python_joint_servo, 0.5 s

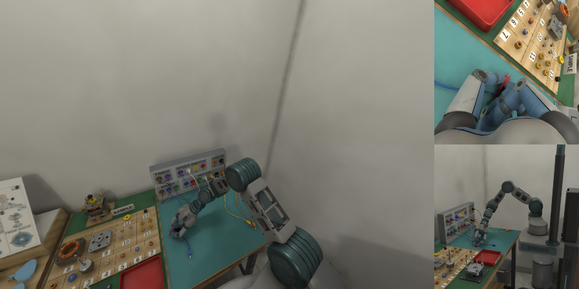R joints 72 -84 49 103 -43 8 32, 488 159 18, 7 70 -71, 100 -10 0, 7, tips 0 -18 157, -23 0 94, 0 8 156, 17 0 122. Torso joints 588. Base. Camera 22 126 763, 79 -35 -51, -41 -91 0
arm.servo_j([1.249, -1.471, 0.859, 1.798, -0.745, 0.133, 0.556])
arm.gripper.move(0.007)
arm.move_thumb(0.000, -0.018, 0.157)
arm.move_index(-0.023, 0.000, 0.094)
arm.move_middle(0.000, 0.008, 0.156)
arm.move_ring(0.017, 0.000, 0.122)
torso.move(0.588)
base.move(0.000, 0.000, 0.000)

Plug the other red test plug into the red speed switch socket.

arm.servo_j([1.287, -1.507, 0.855, 1.772, -0.748, 0.155, 0.576])
arm.gripper.move(0.000)
arm.move_thumb(0.000, -0.008, 0.153)
arm.move_index(-0.024, 0.000, 0.099)
arm.move_middle(0.000, -0.005, 0.149)
arm.move_ring(0.024, 0.000, 0.108)
base.move(0.000, 0.000, 0.001)
